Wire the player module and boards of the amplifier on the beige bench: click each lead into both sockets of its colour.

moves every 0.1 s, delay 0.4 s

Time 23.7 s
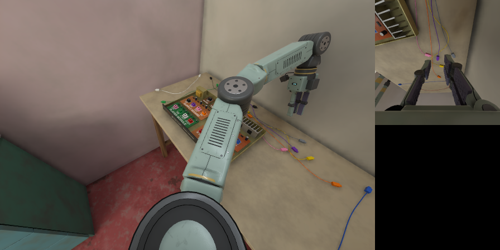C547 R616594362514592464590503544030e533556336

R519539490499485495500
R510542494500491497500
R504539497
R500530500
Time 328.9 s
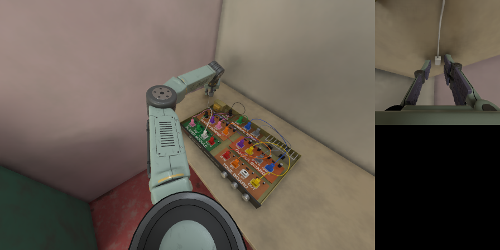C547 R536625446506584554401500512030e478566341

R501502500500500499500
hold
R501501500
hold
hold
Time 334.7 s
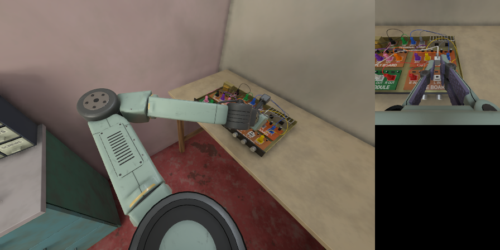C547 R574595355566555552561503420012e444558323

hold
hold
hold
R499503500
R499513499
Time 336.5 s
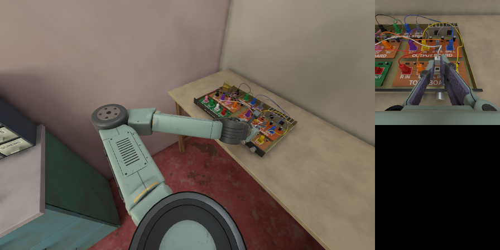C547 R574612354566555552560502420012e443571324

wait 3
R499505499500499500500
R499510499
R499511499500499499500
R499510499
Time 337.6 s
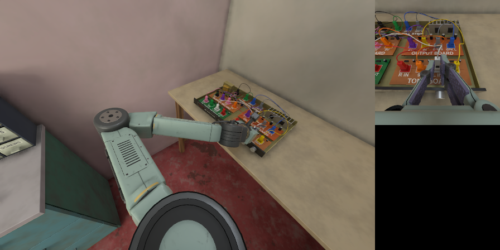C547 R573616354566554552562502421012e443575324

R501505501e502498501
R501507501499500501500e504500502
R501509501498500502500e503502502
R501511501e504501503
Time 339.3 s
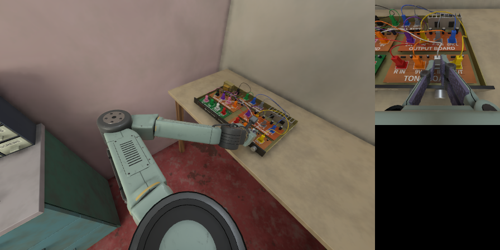C547 R574619355565555552561503421012e444577325

hold
R501505500
R500507500499500501500
R500509500499499502500
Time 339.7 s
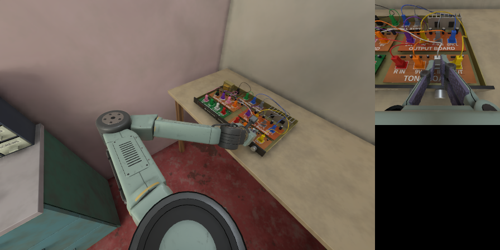C547 R574619355565555552561502421012e444577324

R501511500498499503500
R501514500
R501516501497500503500
R501518501
R501520501496500504500
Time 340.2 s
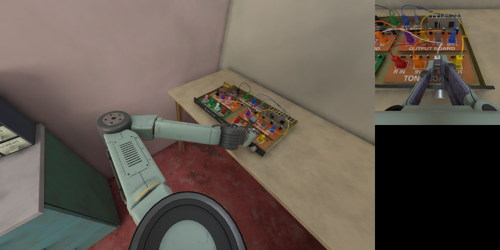C547 R574619355565555553562503421012e444578325

R501521501496500505500
R501522501
R501521501
R501514500497500503500
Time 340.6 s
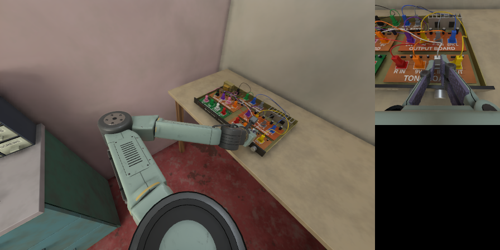C547 R574619355565554553562503421012e444579325

R500507500498500501500e502496501
R500505500e501496501
Re501499501
R500505500499500501500
hold
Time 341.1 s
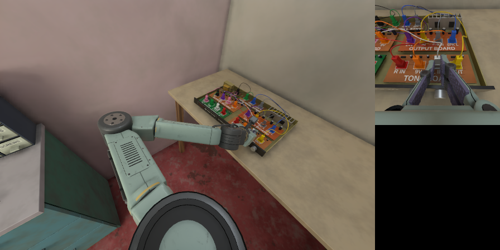C547 R574619355565554553562503421012e444579325

hold
R500504500
R500502500
R500502500500499500500
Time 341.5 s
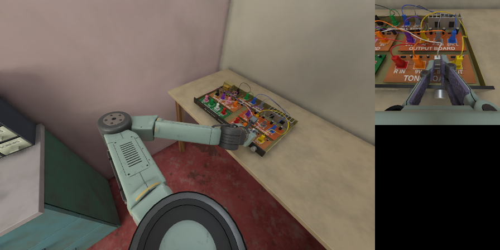C547 R574620355565555553562502421012e444579324

hold
R500502500500500500500
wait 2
R500502500500500501540
R500503500500499500540
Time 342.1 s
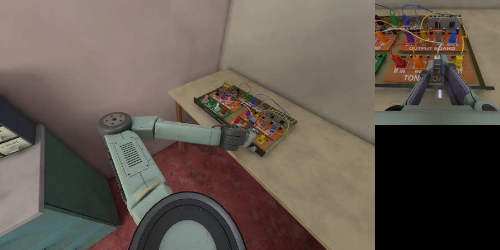C547 R574620355565555553562502422012e444579324

R500503500500499500540
R500502499499500501540
R499501498498501503540
R497497496496501505540e503475504
R495489494494500507540e505461504
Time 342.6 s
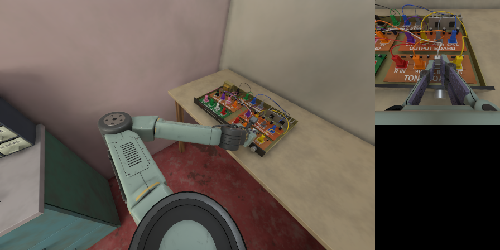C547 R574620355565555553562503422015e444580324

R494479494494500508540
R494469495495500507532
R494461496496500505500
R492455494498500502500e493460485
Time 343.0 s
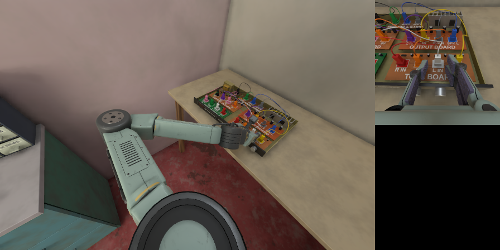C547 R573619354563558551562502422048e444575325

R489454491500500499500
R484457487
R479464485500501498500
R479476485501501497500
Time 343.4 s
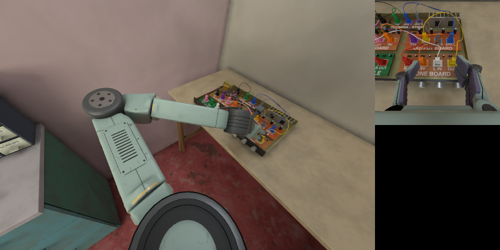C547 R570607351557568547562502421085e445556324

R481487487501501497500
R487496491
R492500494
hold
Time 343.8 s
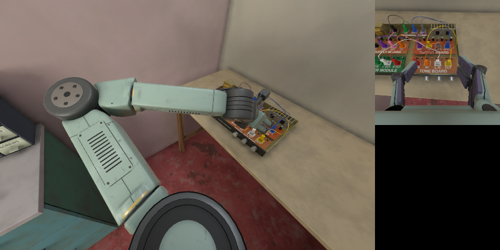C547 R564589346558567547562502421090e438545314

hold
R500500500
hold
R500500500500500499500
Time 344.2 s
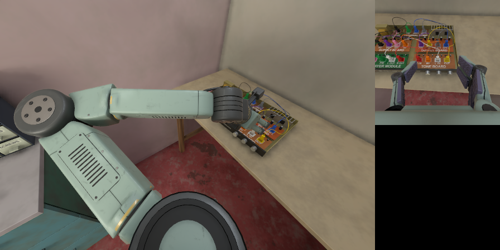C547 R558585342560565547561501421090e431547306

hold
hold
hold
hold
hold
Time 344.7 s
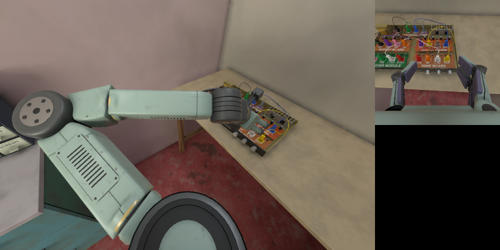C547 R557585342560565547561500421090e430548306

hold
hold
hold
hold
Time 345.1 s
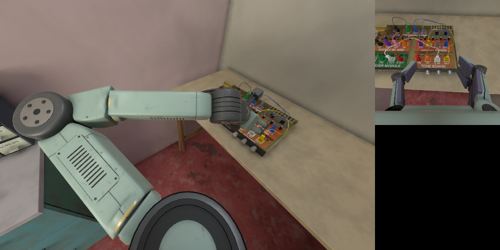C547 R557585342561564547561500421090e430548306

hold
hold
hold
hold
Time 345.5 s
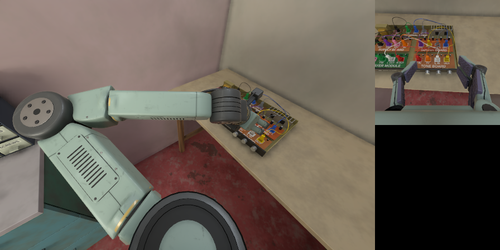C547 R557585342561564547561500421090e430548306

done
